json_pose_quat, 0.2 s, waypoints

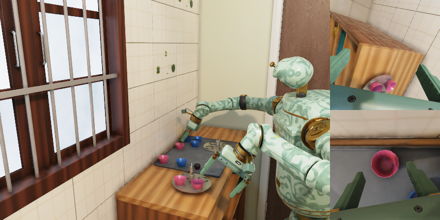R 599 -379 77, 51 -4 -86, -7 -100 1, 69. L 441 313 164, 56 -8 -82, 82 -12 57, 110. Base. Camera 505 1149 609, 13 -96 -23, -99 -13 -1
{"right": {"position": [0.599, -0.379, 0.077], "rotation": [0.012, 0.963, -0.033, 0.267], "gripper": 0.069}, "left": {"position": [0.441, 0.313, 0.164], "rotation": [0.224, 0.722, 0.626, 0.193], "gripper": 0.110}, "base": [0.000, 0.000, 0.000]}

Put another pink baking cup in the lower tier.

{"right": {"position": [0.611, -0.380, 0.060], "rotation": [0.013, 0.963, -0.037, 0.267], "gripper": 0.066}, "left": {"rotation": [0.225, 0.723, 0.625, 0.189]}, "base": [0.001, 0.000, 0.000]}
